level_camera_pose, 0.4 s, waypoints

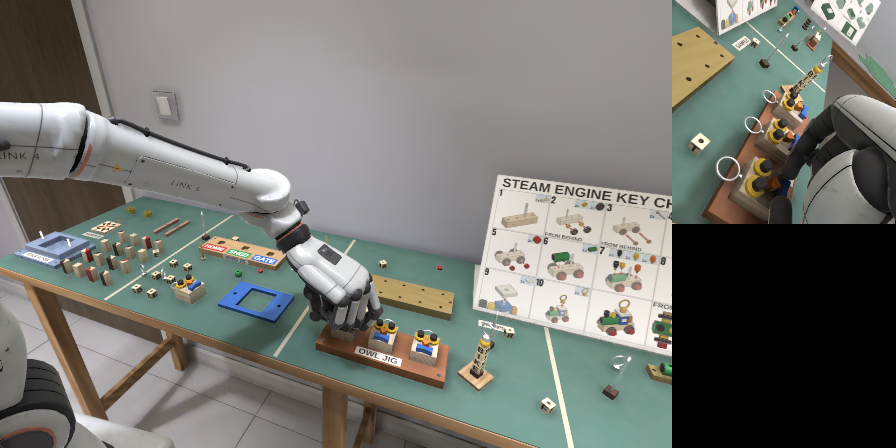R 23 486 514, 4 99 -9, 93 -7 -36, 10, tips 24 44 153, 25 87 156, 9 64 89, -15 61 79, -31 59 72. Camera 530, 1 45 89, 100 -2 0
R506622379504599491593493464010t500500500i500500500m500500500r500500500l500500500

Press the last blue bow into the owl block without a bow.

R505622378504599491593493464000t500502500i500497499l501500500
